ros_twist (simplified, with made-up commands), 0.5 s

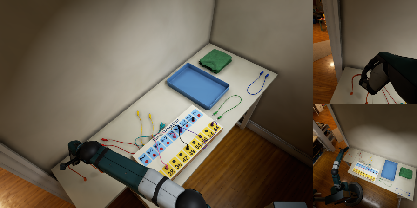R 677 -296 300, 41 23 -88, 49 -87 0, 0, tips 18 39 107, 19 50 109, 6 45 63. Base. Camera 248 27 1098, 8 -61 -79, -100 -2 -8

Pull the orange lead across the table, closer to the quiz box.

twist: {linear: {x: 0.000, y: 0.000, z: 0.000}, angular: {x: 0.00, y: 0.00, z: 0.00}}
gripper: {position: 0.000}
thumb: {thumb_x: 0.000, thumb_y: 0.000, thumb_z: 0.000}
index: {index_x: 0.000, index_y: 0.000, index_z: 0.000}
middle: {middle_x: 0.000, middle_y: 0.000, middle_z: 0.000}
cmd_vel: {linear: {x: 0.000, y: 0.000}, angular: {z: 0.000}}
